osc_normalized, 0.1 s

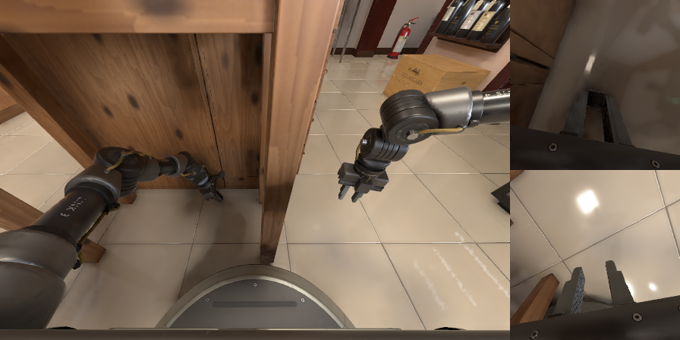R 451 -299 285, 0 0 -100, -26 -97 0, 30. L 632 180 20, 6 -34 -94, -99 -16 0, 21. Base. Head 0 46. Camera 131 0 738, 70 0 -72, 0 -100 0

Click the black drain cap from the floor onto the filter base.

[0.000, 0.000, 0.000, 0.000, 0.000, 0.000, 0.46, -0.019, -0.008, 0.057, 0.000, 0.000, 0.000, 0.99, 0.000, 0.000, 0.000, 0.000, 0.000]
